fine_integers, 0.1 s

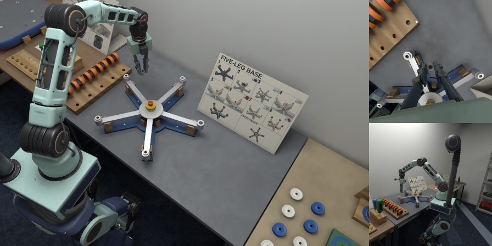R 610 20 147, 0 1 -100, 82 -57 0, 20. Base. Camera -228 -565 1091, 55 23 -80, 43 -90 4
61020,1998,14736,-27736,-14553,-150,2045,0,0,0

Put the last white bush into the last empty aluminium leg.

59146,-4036,14883,-27763,-14560,-45,0,3,5,0
